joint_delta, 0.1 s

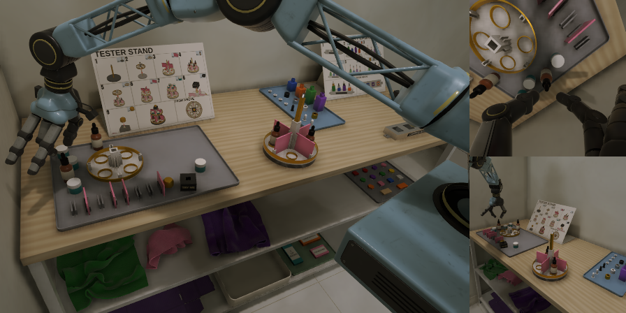R joints -22 67 20 52 -19 52 -86, 871 496 135, 13 15 -98, -57 82 5, 31, tips 0 -28 176, 30 125 157, 0 26 178, -30 125 157. Torso joints 583. Camera 40 601 684, 60 -53 -60, -60 -79 10

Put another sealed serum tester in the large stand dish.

R497512494502495485503499t500500500i500500500m500500500r500500500
